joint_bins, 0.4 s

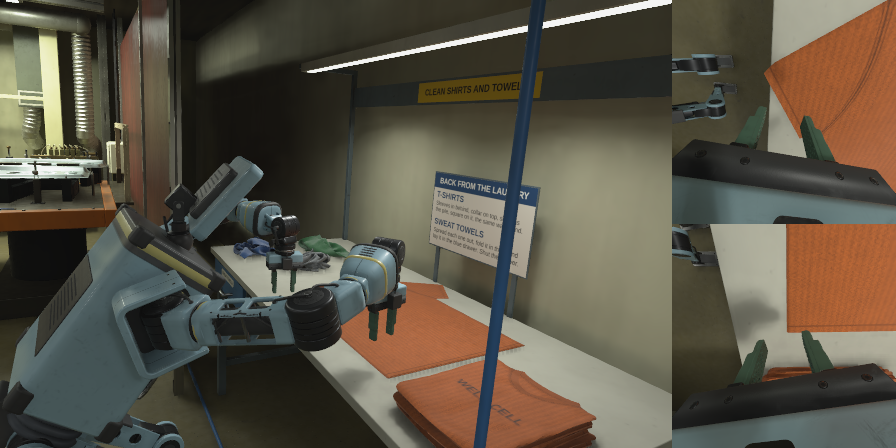R joints 144 52 -92 84 -81 102 -67, 578 -360 914, 1 0 -100, 98 17 1, 49. L joints 153 26 -105 99 -67 84 -31, 511 97 886, 0 0 -100, 99 -17 0, 49. Torso joints 246. Base. Camera -85 -1227 1404, 50 84 -20, 87 -50 6

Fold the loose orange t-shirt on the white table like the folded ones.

116 120 120 105 122 114 141 107 123 121 123 121 127 123 156 107 130 128 128 128
